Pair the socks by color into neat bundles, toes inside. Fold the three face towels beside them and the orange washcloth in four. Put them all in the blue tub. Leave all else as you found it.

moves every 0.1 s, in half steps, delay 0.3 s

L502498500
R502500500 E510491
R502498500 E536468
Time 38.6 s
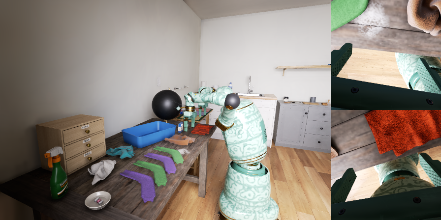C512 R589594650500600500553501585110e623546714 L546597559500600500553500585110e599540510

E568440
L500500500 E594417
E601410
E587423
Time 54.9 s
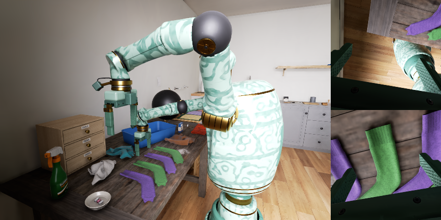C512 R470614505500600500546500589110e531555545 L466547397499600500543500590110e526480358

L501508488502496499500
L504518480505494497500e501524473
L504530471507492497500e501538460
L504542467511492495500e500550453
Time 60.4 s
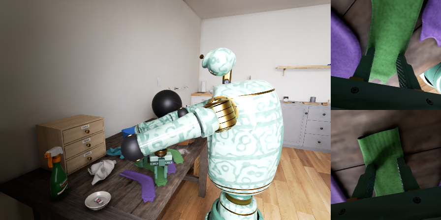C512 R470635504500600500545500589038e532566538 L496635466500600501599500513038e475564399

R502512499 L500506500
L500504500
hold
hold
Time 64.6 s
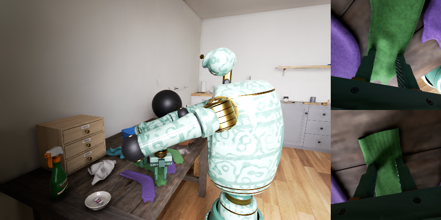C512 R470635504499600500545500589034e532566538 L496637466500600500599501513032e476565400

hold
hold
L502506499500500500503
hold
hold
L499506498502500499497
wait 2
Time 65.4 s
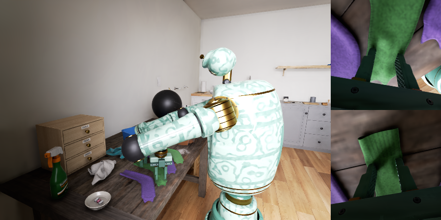C512 R470635504499600500545500589034e532566538 L496637466499600500599501513034e476565400

hold
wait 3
L502506499499500498503
hold
hold
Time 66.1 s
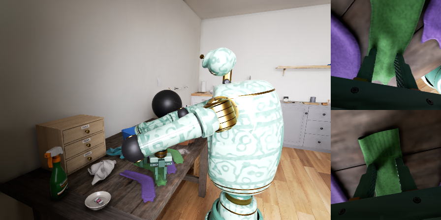C512 R470635504499600500545500589034e532566538 L496637466499600501599501513031e476565399

L500506500500500500497
R503504501500500500496
L500506500500500500496
R501504502499500498497
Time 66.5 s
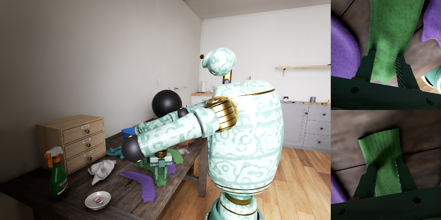C512 R470635504499600500545500589034e532566538 L496637466500600500599500513031e476565399

hold
R501504502502500499500
hold
R501504502502500499496 L502506499500500500496
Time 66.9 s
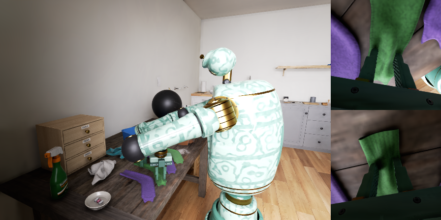C512 R470635504500600499545501589027e532566538 L496637466499600500599501513028e476565399

hold
hold
hold
R500504500500500500496 L502506499499500498496
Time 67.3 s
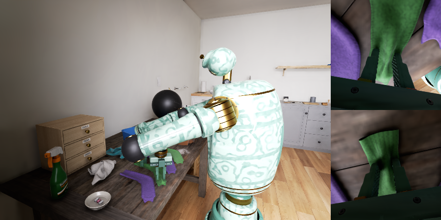C512 R470635504500600500545500589023e532566538 L496637466499600500599501513024e476565399

hold
L499506498500500500497
hold
hold
hold
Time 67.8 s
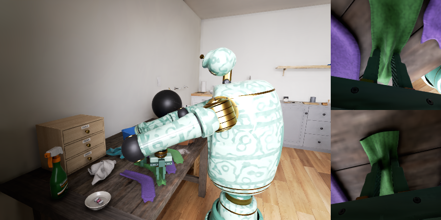C512 R470635504500600500545500589019e532566538 L496637466499600500599501513017e476565399

R501504502500500500496 L502506499499500498496
hold
R501504502502500499496 L500506500500500500500
hold
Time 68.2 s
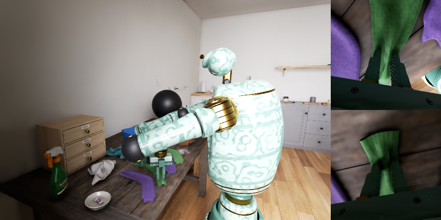C512 R470635504499600500545500589017e532566538 L496637466500600500599500513014e476565399

hold
hold
R502504499500500500496 L501506497500500500496
hold
hold
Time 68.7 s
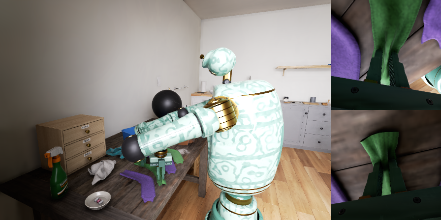C512 R470635504500600500545500589013e532566538 L496637466500600500599500513013e476565399

hold
R501504502500500500497 L502506499499500498497
hold
R500504500500500500503 L500506500500500500503
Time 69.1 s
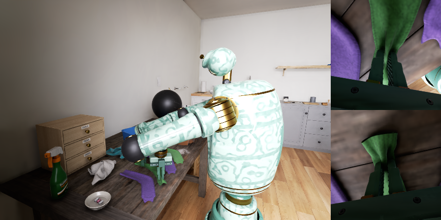C512 R470635504499600500545500589009e532566538 L496637466499600500599501513009e476565399

hold
R501504502502500499497 L502506499500500500497
hold
hold
hold
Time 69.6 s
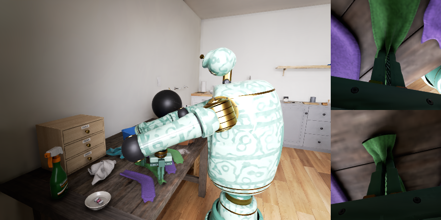C512 R470635504499600500545500589005e532566538 L496637466499600500599501513004e476565399

hold
R500504500500500500505 L500506500500500500505
hold
hold
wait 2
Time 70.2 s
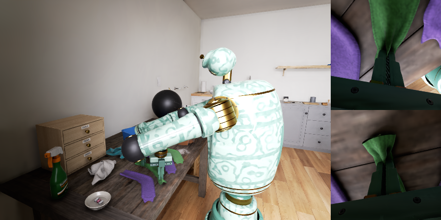C512 R470635504499600501545500589004e532566538 L496637466499600500599501513003e476565399

R501476502 L502478499
R501450502 L502450499
R502438504 L501438502
R504444505 L504442503
R503458507 L505456506
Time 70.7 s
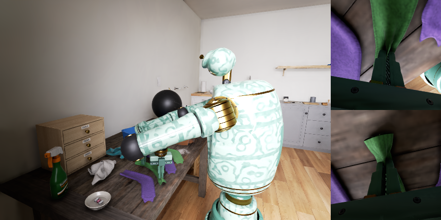C512 R470630504499600501545500589004e532564540 L496631466499600501599501513003e474562399

R504472509499502498500 L504472509
R508486516 L508486516
R513494527 L515494526
R522498542 L522498542
